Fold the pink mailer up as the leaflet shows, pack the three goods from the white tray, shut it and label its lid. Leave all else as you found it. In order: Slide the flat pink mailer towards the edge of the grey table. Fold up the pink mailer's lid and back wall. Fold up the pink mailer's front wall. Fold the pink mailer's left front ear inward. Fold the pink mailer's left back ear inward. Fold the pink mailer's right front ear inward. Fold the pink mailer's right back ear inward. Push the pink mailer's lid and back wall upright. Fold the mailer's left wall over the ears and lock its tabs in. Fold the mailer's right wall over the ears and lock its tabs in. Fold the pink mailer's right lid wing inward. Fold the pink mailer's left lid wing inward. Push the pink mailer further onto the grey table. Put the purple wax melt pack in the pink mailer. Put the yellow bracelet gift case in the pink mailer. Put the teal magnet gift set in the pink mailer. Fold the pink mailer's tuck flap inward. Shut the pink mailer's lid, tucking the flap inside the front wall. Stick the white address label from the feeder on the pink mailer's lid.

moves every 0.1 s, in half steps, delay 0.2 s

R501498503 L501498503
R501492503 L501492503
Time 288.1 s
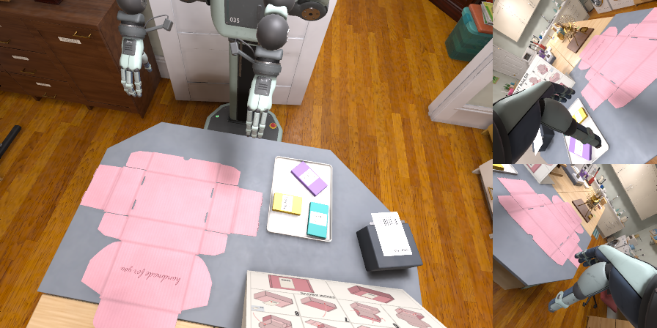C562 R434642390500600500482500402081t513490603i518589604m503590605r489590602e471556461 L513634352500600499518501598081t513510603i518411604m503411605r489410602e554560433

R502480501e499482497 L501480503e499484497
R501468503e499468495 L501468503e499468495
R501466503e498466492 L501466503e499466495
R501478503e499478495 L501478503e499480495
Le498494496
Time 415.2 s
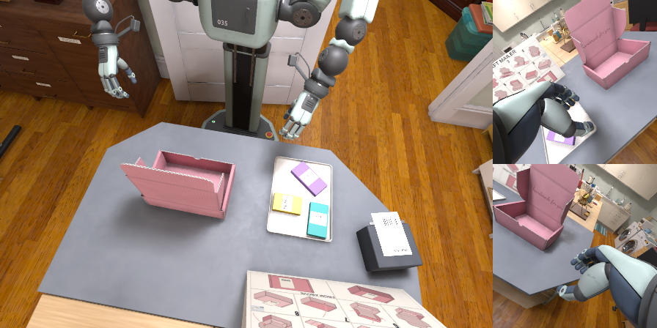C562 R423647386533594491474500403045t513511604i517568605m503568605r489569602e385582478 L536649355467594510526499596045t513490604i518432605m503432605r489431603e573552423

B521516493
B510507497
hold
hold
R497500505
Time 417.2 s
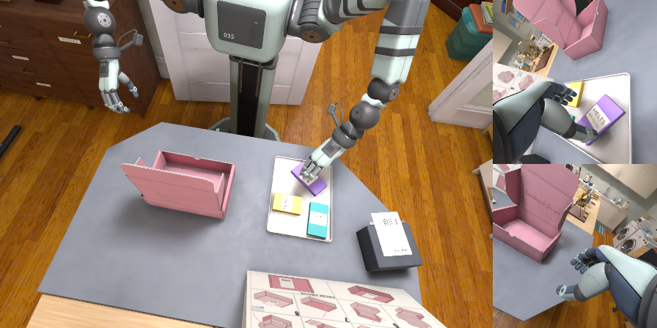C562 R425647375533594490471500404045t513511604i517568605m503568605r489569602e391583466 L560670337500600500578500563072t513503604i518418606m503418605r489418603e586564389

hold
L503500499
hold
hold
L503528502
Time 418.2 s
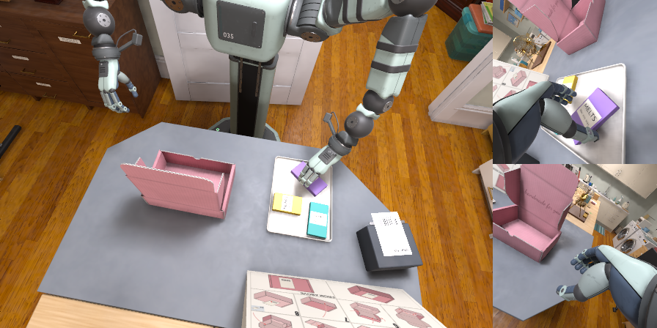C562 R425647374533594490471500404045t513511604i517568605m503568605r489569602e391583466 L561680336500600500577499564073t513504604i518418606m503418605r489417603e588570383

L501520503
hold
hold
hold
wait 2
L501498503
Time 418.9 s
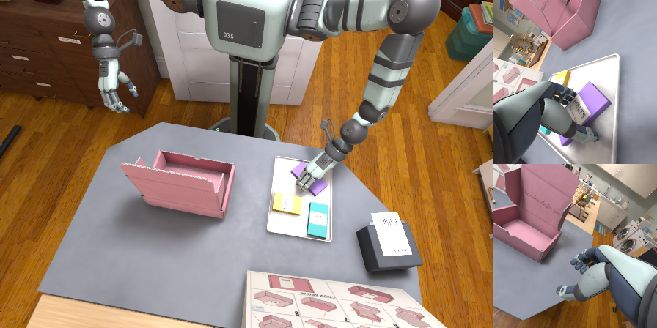C562 R425647375533594490471500404045t513511604i517568605m503568605r489569602e391583466 L561687336500600500577500564073t513504604i518418606m503418605r489417603e589577378

L500498504
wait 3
Lt500496500i500503500m500504500r500502500
Lt500494500i500504500m500505500r500503500
Li500504500m500505500r500504500
Lt500495500i500504500m500505500r500504500
Lt500495500i500504500m500505500r500504500
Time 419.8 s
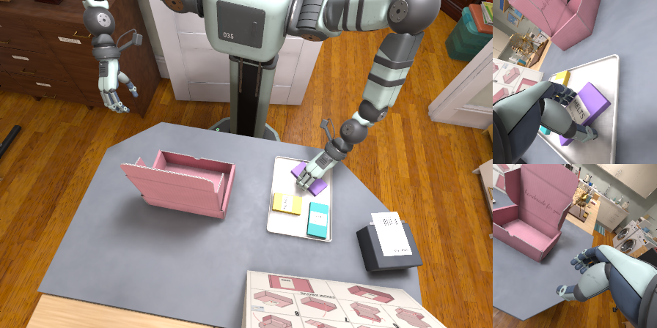C562 R425647375533594490471500404045t513511604i517568605m503568605r489569602e391583466 L560687337500600500577500564066t513499604i518421606m503421605r489419603e589576378

Lt500494500i500504500m500505500r500504500
Lt500495500i500504500m500505500r500504500
Lt500495500i500504500m500505500r500504500
Lt499500500i500504500m501500500r500504500
Li500504500m500499500r500504500
Lt500496500i500501500m500501500r500506500
Lt501488500i500503500m500504500
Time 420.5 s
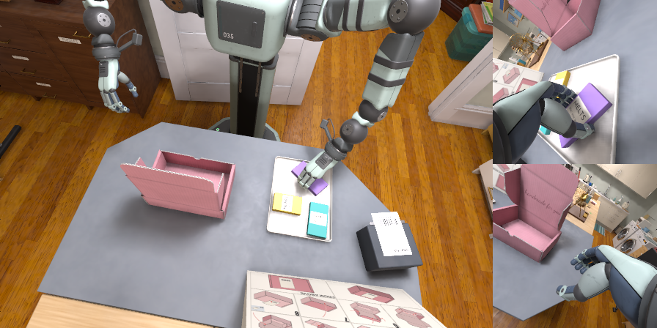C562 R425647375533594490471500404045t513511604i517568605m503568605r489569602e391583466 L560687337500600500577500564053t513493604i518428606m503428605r489427603e589576378

Lt501481498i500506499m500506499r500501499
Lt501480498i500508500r500502499
Li500509499m500506499
hold
hold
L500444500r501503500
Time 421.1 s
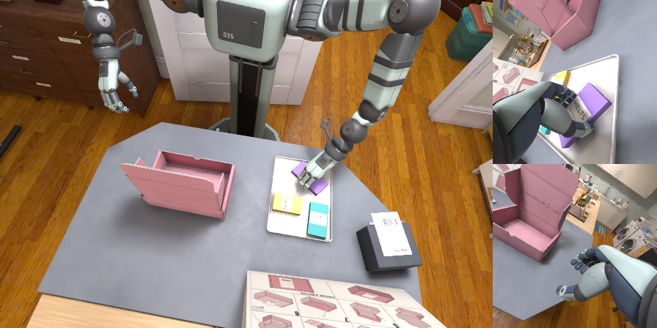C562 R425647375533594490471500404045t513511604i517568605m503568605r489569602e391583466 L560687337500600500577500564050t513491605i518429605m503428605r489429602e589576378

L501394503
L500388504
L500410504501498498500
L494442499501492498500
L480470491500484500500
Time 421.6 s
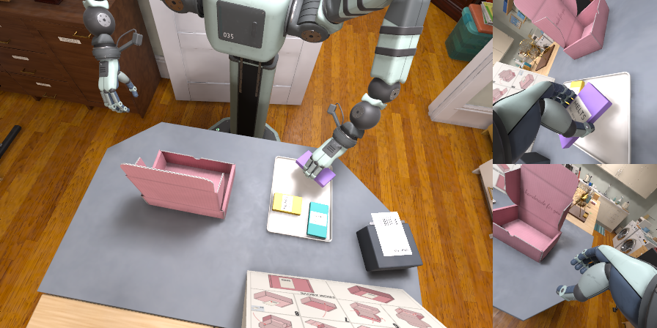C562 R425647375533594490471500404045t513511604i517568605m503568605r489569602e391583466 L560668337500600500577500564050t513491605i518429605m503429605r490429602e587564389

L437486473500472500500
L393496462501462498500
L366498469500458500500
L362498488498462499500
L366498509498472499500
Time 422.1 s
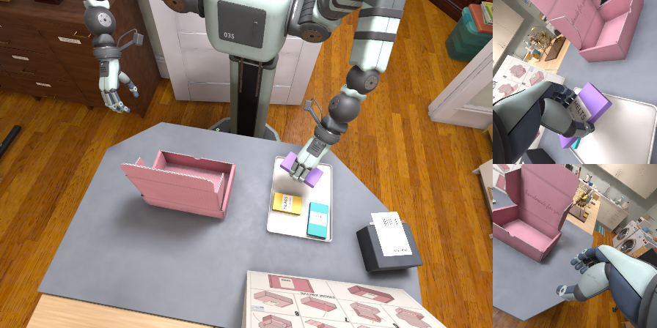C562 R426647374533594490471500404045t513511604i517568605m503568605r489569602e391582465 L543662330500600501559499581050t513491605i518429605m503429605r490429602e573558391

L376498524499484502500
L377500529499488502500
L380500528500488500500e406514523
L384502526500490500500e434518511
L391500521499490502500e457524494
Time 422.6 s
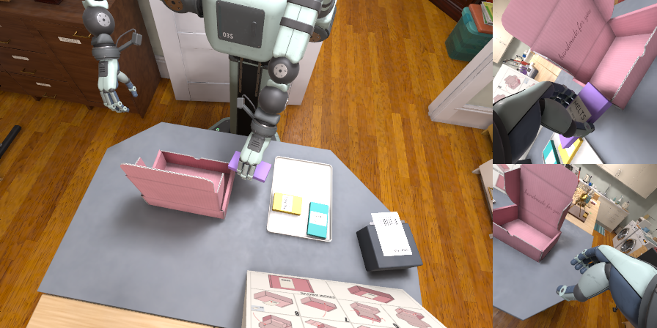C562 R425647375533594490471500404045t513511604i517568605m503568605r489569602e391583466 L507661333500600500541500591050t513491605i518429605m503429605r490429602e541557393

L395504502e465536473
L397508483e465550457
L412518468t499482498e463560456
L429530464e463566456
L458550476e474564457
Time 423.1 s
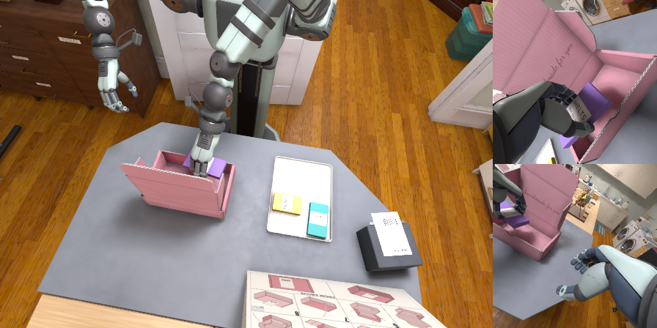C562 R425647375533594490471500404045t513511604i517568605m503568605r489569602e391582465 L476663333500600500536500593050t513491605i518429605m503429605r490429602e527565390

L485568489e485564457
L498578496e490566457
L501576498e494564462
L502556501e497550473
L502530501e500532484
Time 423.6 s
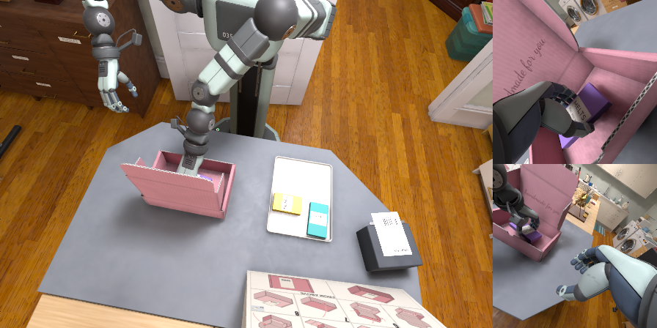C562 R425647375533594490471500404045t513511604i517568605m503568605r489569602e391582466 L468681327500600500536500593050t513491605i518429605m503429605r490429602e521582378

L502510501
hold
hold
L503502502
Lt500486499i500507500m500504500r500502500
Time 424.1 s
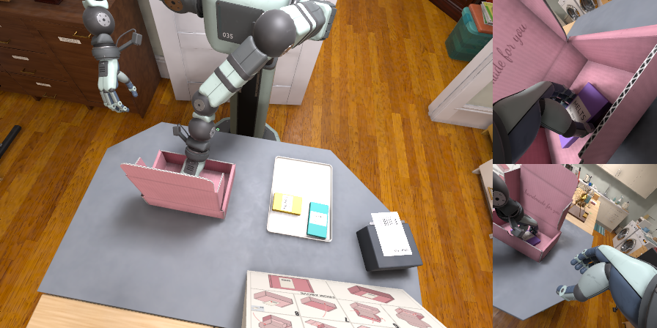C562 R425647375533594490471500404045t513511604i517568605m503568605r489569602e391583466 L468687327500600500536500593050t513492605i518429605m503429605r490429602e521590374

Lt500495500i500502500m500502500r500501500
Lt500501500i500499500m500499500r500499500
hold
Lt500501500i500499500m500499500r500499500
Li500499500m500499500r500499500
Lt500503500i500497500m500497500r500497500
Lt500507500i500494500m500493500r500493500
Lt500509500i500491500m500489500r500491500
Lt500508500i500493500m500489500
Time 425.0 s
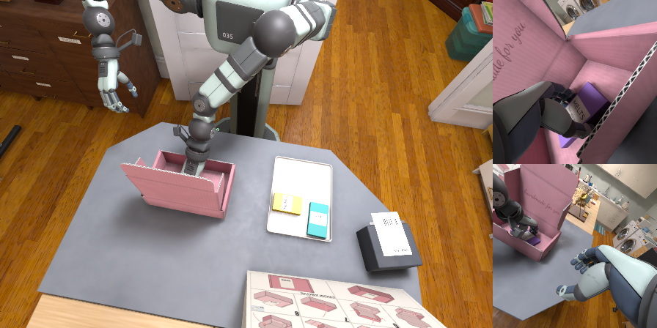C562 R425647375533594490471500404045t513511604i517568605m503568605r489569602e392583466 L468687327500600500536500593055t513494605i518426605m503426605r489427602e521590374

Lm500491500
Lm500498500
Lm500503500
hold
L502490501
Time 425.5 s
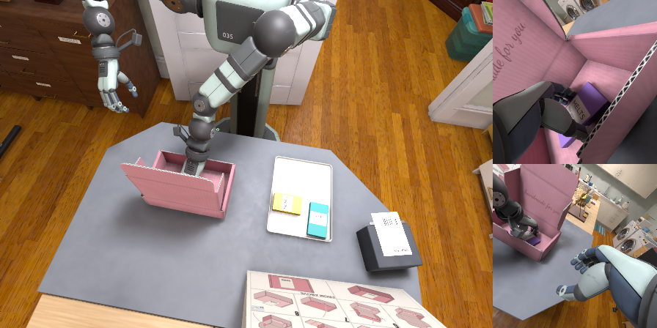C562 R425647375533594490471500404045t513511604i517568605m503568605r489569602e391583466 L468687327500600500536500593076t513504605i518418605m503413605r489418602e521590374

L503460502
L504428505
L505414507
L514416512
L548436532
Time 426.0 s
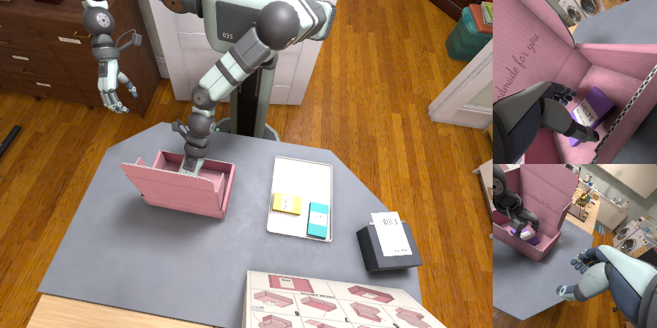C562 R425647374533594490471500404045t513511604i517568605m503568605r489569602e391583466 L468679327500600500536500593074t513504605i518418605m503417605r489418602e523584376

L589456546
L613472539
L624482520500498500500
L627490496501494498500
L629494479501492498500e606490492
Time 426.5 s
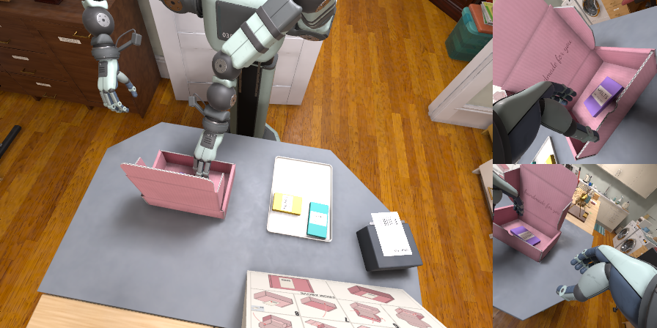C562 R425647375533594490471500404045t513511604i517568605m503568605r489569602e392583466 L484663336500600499536501593074t513504605i518418605m503417605r489418602e539567381

L629496475502494501500e614500494
L629498472500492500500e609504502
L618504466500490500500e592514504
L606512455500488500500e573524498
L587528428500484500500e543538476
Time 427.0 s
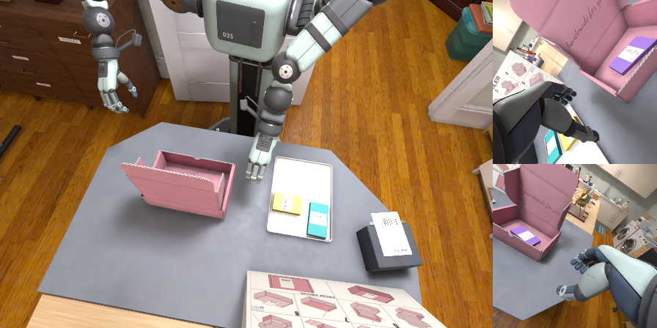C562 R425647374533594490471500404045t513511604i517568605m503568605r489569602e391583466 L519662331500600500530500595074t513504605i518418605m503417605r489418602e568564381

L570540409500484500500
L540530438500490500500
L515510478
hold
hold
